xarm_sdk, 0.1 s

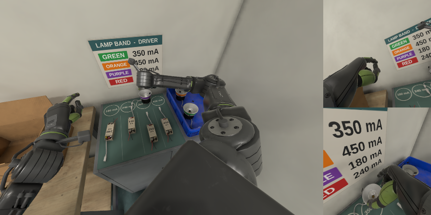R 527 -396 1058, 62 0 -79, 3 -100 2, 52, tips 15 1 124, 15 92 127, 6 44 75, -10 41 67, -21 39 60. L 505 -48 1123, 56 -50 -66, -69 16 -71, 0, tips 33 -78 95, 29 -110 121, 5 -40 64, -10 -38 59, -22 -37 54. Base. Head -47 47. Camera 78 -60 1446, 47 -50 -73, -73 -69 0
right.set_servo_cartesian([527.4, -396.3, 1057.9, 178.8, -38.1, 2.3])
right.set_gripper_position(460)
right.move_thumb(15.3, 0.6, 124.1)
right.move_index(14.7, 91.6, 126.8)
right.move_middle(5.8, 43.5, 74.6)
right.move_ring(-10.2, 40.5, 66.5)
right.move_little(-21.1, 38.8, 60.1)
left.set_servo_cartesian([504.7, -48.0, 1123.1, -132.9, -15.0, -118.2])
left.set_gripper_position(0)
left.move_thumb(32.5, -78.0, 94.7)
left.move_index(29.0, -110.1, 121.4)
left.move_middle(5.4, -39.9, 63.9)
left.move_ring(-10.2, -37.6, 59.0)
left.move_little(-22.1, -37.4, 54.3)
base.move(0.0, 0.0, 0.0)
head.move(-46.8, 46.8)

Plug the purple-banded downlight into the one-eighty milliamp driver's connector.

right.set_servo_cartesian([531.2, -393.1, 1056.8, 176.1, -37.5, 8.7])
right.set_gripper_position(370)
right.move_thumb(15.3, 11.0, 113.9)
right.move_index(14.8, 86.4, 119.5)
right.move_middle(5.8, 43.5, 74.5)
right.move_ring(-10.3, 40.7, 65.9)
right.move_little(-20.7, 38.8, 59.9)
left.set_servo_cartesian([502.5, -57.6, 1118.3, -135.7, -14.7, -118.6])
left.move_thumb(33.0, -78.0, 95.4)
left.move_index(29.0, -110.1, 121.5)
left.move_middle(5.4, -39.9, 63.8)
left.move_little(-21.9, -37.4, 54.1)
base.move(-0.1, -0.1, 0.0)
